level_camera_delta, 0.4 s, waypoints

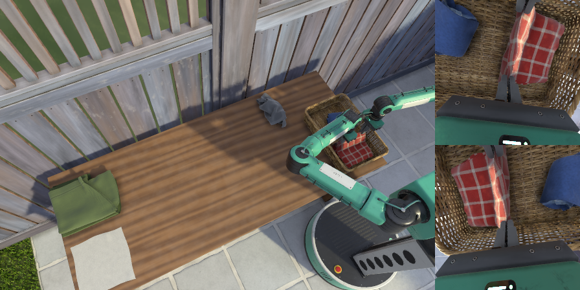R 792 1440 774, -9 98 -16, -42 11 90, 2. L 671 1441 720, 17 98 -4, 43 -11 -90, 3. Base. Camera 2326, 1 90 43, 100 -1 0

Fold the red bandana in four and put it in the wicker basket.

R496507507499500500501 L496507506500500500503 B500500500
